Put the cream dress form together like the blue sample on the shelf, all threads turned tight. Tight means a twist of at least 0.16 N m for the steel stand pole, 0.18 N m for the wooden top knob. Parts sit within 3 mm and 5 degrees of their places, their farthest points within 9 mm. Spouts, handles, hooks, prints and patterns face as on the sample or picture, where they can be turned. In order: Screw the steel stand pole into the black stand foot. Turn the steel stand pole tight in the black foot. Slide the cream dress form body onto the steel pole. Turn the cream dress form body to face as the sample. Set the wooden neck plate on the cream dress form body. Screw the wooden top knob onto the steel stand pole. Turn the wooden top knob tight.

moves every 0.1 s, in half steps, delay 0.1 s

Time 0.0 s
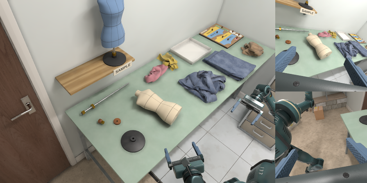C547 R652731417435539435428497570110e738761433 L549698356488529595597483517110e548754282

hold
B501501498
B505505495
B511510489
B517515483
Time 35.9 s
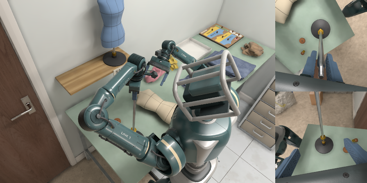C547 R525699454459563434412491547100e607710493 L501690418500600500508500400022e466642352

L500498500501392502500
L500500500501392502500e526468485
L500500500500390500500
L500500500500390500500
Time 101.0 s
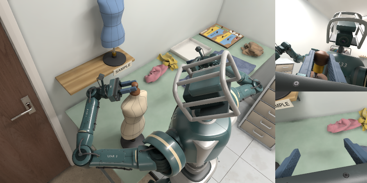C547 R577710501441564548563500578100e675709457 L502667417593463496497502400030e450704346

L501518502
L501520502
hold
L499520503
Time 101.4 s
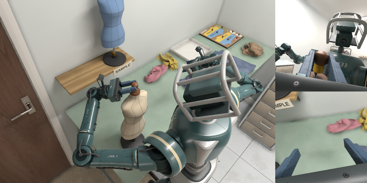C547 R578710501441564548563500578100e675709457 L502667417592462496497503400030e450705346

hold
hold
L498518501
L498514501
L498510504
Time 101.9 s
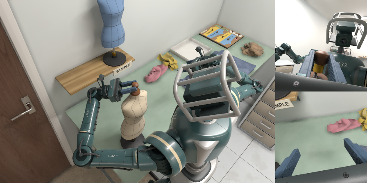C547 R578710501441564548563500578100e675709457 L503667417592462496497503400030e450705346

L498504504495500503500
L499500505492500502500e498488497
L500496504491500501500
L500494504491500501500
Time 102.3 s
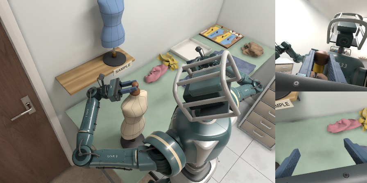C547 R577710501441564548563500578100e675709457 L503667417593463497497499400030e450704346

L502494503493500500500
L502496503495498499500
L501498502496498500500
hold
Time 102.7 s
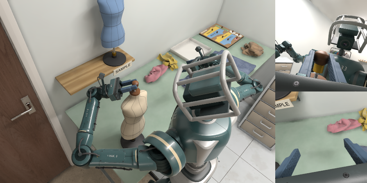C547 R577710501441564548563500578100e675709457 L503666418593462500497494400030e450703345

hold
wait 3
L500502500
L500502500502500499500
L500504500
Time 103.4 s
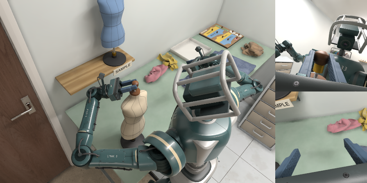C547 R577710501441564548563500578100e675709457 L503666418593463500498494400030e450702345

L500506500503500501500
L500510500
L500510500
L500510500
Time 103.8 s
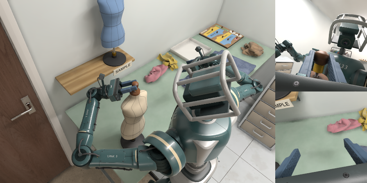C547 R577710501441564548563500578100e675709457 L503668418593463500498495400030e450703345

L500508500
L500506500
hold
hold
L500504500498500501516
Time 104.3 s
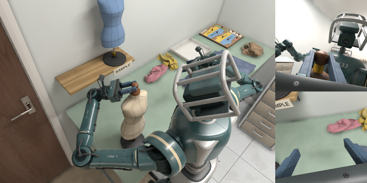C547 R577710501441564548563500578100e675709457 L503669418593463500498495400030e450704345

hold
L500502500500500500500
hold
L500500500500500504500
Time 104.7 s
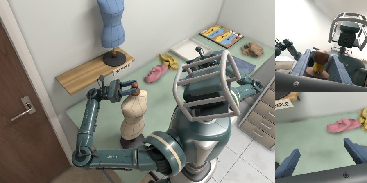C547 R577710501441564548563500578100e675709457 L503669418593463500498495400046e450704344

L502500499501500509500
L503500501500500521500
L504502500501500534500
L506502499503502545500
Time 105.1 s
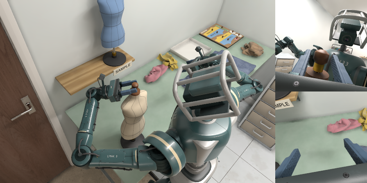C547 R577710501441564548563500578100e675709457 L503669418596473500498495400046e449700345

L506504499503502554500
Re498500501 L504506500503502561500e498430517
L503506501504502562500
L500504500504502562500
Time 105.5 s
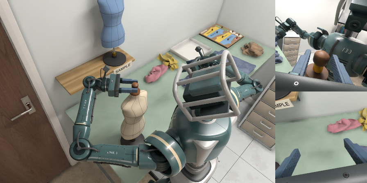C547 R577710501441564548563500578100e675709457 L504670418600507498498496400046e449690348

L498504501504502562500
L496502500504500562500
L496502500503500561500e516428516
L496502500503502561500
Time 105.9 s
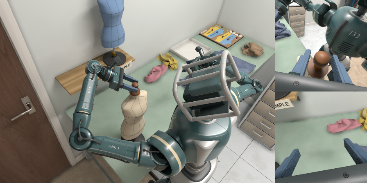C547 R577710501441564548563500578100e675709457 L504671418586550498498499400046e451676352

L494502501504502562500
L494504501504502562500
L493504500501500562500
L493506500501498562500
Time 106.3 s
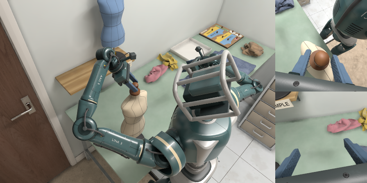C547 R577710501441564548563500578100e675709457 L502671418555583499498500400046e455662355

L496506500502496559500e536432502
L496504500498486552500e542428492
L497502499497470543500
L497502499497448530500e539442484
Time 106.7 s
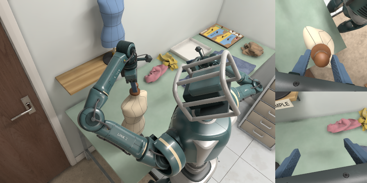C547 R578710501441564548563500578100e675710457 L501673418512599500506499400046e464646356

L498502501497426518500
L497500499498418508500e528462481
L500500500499420503500
L500500500500434500500
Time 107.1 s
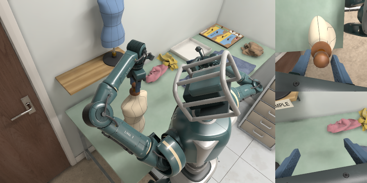C547 R578710501441564548563500578100e675709457 L501673418500600500549500413046e469638353

L500500500500454500500
L500500500500474500500
hold
L500500500500498500500
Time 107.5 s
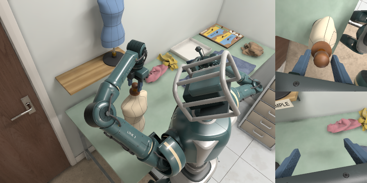C547 R577710501441564548563500578100e675710457 L501673418500600500577500436046e472636351

hold
hold
L500498500500500500493
L501498502500500500460
L501498502500500500460
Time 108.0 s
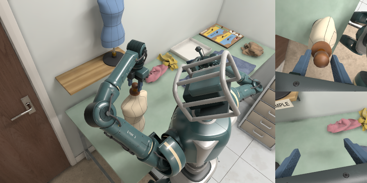C547 R577710501441564548563500578100e675710457 L501673418500600500577500437040e472636351

hold
hold
L500500500500508500500
L500500500500542500500e493508504
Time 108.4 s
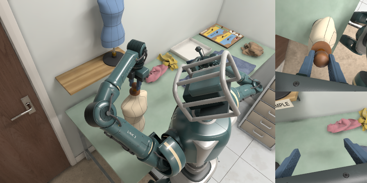C547 R577710501441564548563500578100e675710457 L501673418500600500577500436030e472636352

L500500500500580500500
L500502500500600500500
L500502500499604498500e481526518
L501502502499604498500e490514511
